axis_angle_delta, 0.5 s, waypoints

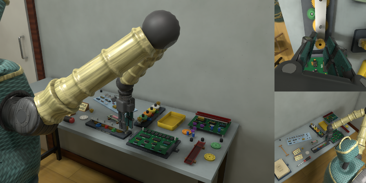R 512 -327 62, 0 1 -100, 92 -40 0, 28. Base. Camera -483 -908 715, 82 43 -38, 46 -89 0

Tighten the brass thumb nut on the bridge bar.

position: 0.0 0.0 -0.1; rotation: -0.01 0.00 -1.00 20.6; gripper: 1.7
base: 0.0 0.0 0.0
